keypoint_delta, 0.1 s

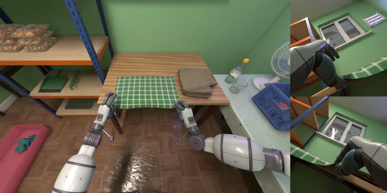R 225 604 405, -25 33 91, -7 -94 33, 0, tips 21 44 154, 29 62 155, 3 61 155. L -209 573 406, 24 34 91, -9 94 -33, 84, tips 21 -5 154, 30 -110 154, 6 -110 155. Base. Head 0 52. Camera 1386, 0 78 62, 100 0 0

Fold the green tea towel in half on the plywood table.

R500500500500501500500501500t504538482i499475487m504487493 L500501499500495502499505498t500497500i500505500m500504500
